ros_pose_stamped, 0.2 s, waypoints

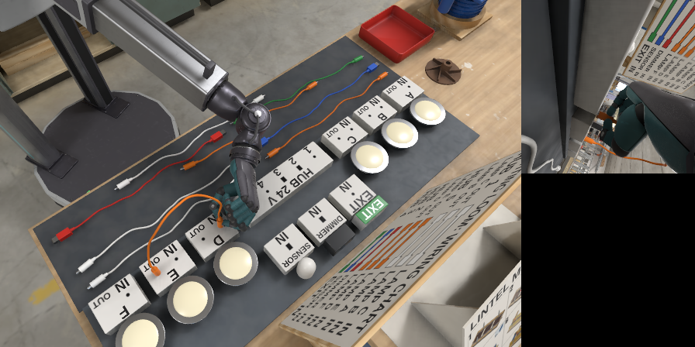R 784 -274 62, -36 -89 -30, 92 -38 3, 0, tips 16 37 105, 19 56 104, 7 34 78, -8 29 70, -18 31 63. Base. Camera 984 -482 769, -22 44 -87, 89 46 1
pose: {position: {x: 0.7841, y: -0.2739, z: 0.0618}, orientation: {x: 0.674, y: 0.442, z: -0.486, w: 0.338}}
gripper: {position: 0.0000}
thumb: {thumb_x: 0.0156, thumb_y: 0.0366, thumb_z: 0.1050}
index: {index_x: 0.0191, index_y: 0.0564, index_z: 0.1039}
middle: {middle_x: 0.0069, middle_y: 0.0336, middle_z: 0.0779}
ring: {ring_x: -0.0080, ring_y: 0.0292, ring_z: 0.0702}
little: {little_x: -0.0175, little_y: 0.0309, little_z: 0.0631}
base: {forward: 0.0000, left: 0.0000, turn_left: 0.000}

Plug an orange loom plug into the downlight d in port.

pose: {position: {x: 0.7839, y: -0.2760, z: 0.0545}, orientation: {x: 0.674, y: 0.443, z: -0.487, w: 0.337}}
gripper: {position: 0.0001}
thumb: {thumb_x: 0.0201, thumb_y: 0.0573, thumb_z: 0.0902}
index: {index_x: 0.0237, index_y: 0.0382, index_z: 0.0890}
middle: {middle_x: 0.0069, middle_y: 0.0326, middle_z: 0.0739}
ring: {ring_x: -0.0081, ring_y: 0.0286, ring_z: 0.0670}
little: {little_x: -0.0165, little_y: 0.0309, little_z: 0.0591}
base: {forward: 0.0000, left: -0.0001, turn_left: 0.000}
